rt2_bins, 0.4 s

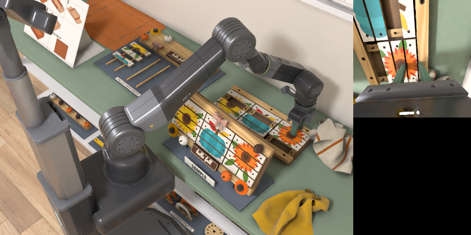R 677 -218 41, 0 -1 -100, 99 14 0, 34. Base. Camera -300 -776 1229, 40 55 -73, 79 -61 -2

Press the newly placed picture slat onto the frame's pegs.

0 127 129 134 128 128 128 223 128 128 128
